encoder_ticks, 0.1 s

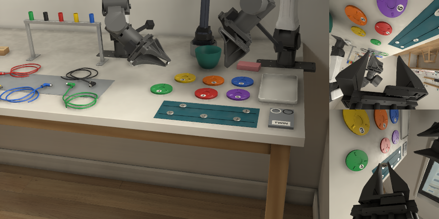R joints 20 11 113 30 46 32, 345 -51 99, 6 77 -64, -1 64 77, 19. L joints 14 3 104 56 50 -58, 360 140 126, 5 -68 -73, 98 17 -8, 74. Camera 1526 290 570, -85 -25 -46, -26 96 -4
2277,2175,3334,2385,2566,2411,19,2211,2087,3234,2681,2616,1387,74

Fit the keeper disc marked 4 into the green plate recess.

2310,2206,3240,2545,2679,2334,14,2191,2140,3138,2825,2721,1309,74
